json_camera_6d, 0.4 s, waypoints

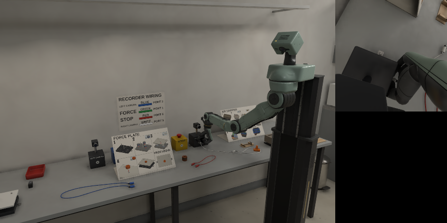R 279 280 2085, -66 74 12, 74 61 29, 5, tips 18 37 128, 24 69 131, 8 54 76, -14 52 68. Base. Camera 1707, -3 -96 -28
{"arm": {"position": [0.279, 0.280, 2.085], "rotation": [-0.141, -0.285, 0.948, 0.737, 0.609, 0.293], "gripper": 0.005, "thumb": [0.018, 0.037, 0.128], "index": [0.024, 0.069, 0.131], "middle": [0.008, 0.054, 0.076], "ring": [-0.014, 0.052, 0.068]}, "base": [0.000, 0.000, 0.000]}

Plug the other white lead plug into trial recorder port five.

{"arm": {"position": [0.291, 0.269, 2.079], "rotation": [-0.142, -0.285, 0.948, 0.737, 0.609, 0.293], "gripper": 0.012, "thumb": [0.022, 0.034, 0.129], "index": [0.023, 0.078, 0.130], "middle": [0.008, 0.053, 0.088], "ring": [-0.014, 0.049, 0.078]}, "base": [0.000, 0.000, 0.000]}
